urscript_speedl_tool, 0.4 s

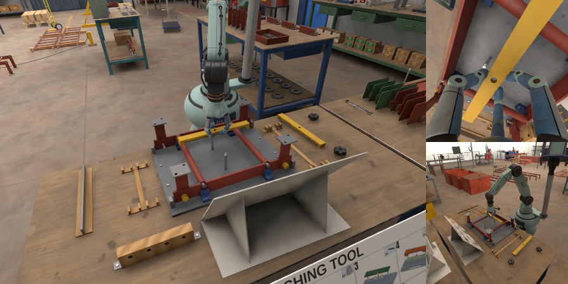R -12 547 836, -4 100 9, 37 10 -92, 32, tips 0 -26 149, 18 14 145, -18 14 145. Base. Camera 676, -2 58 81, 100 4 0

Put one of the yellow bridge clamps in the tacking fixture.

speedl(in_tool([-0.009, -0.058, 0.049, 0.08, 0.02, 0.00]), a=5)
rq_move(224)
set_thumb([0.000, 0.000, 0.000])
set_index([0.000, 0.000, 0.000])
set_middle([0.000, 0.000, 0.000])
set_base([0.000, 0.000, 0.000])
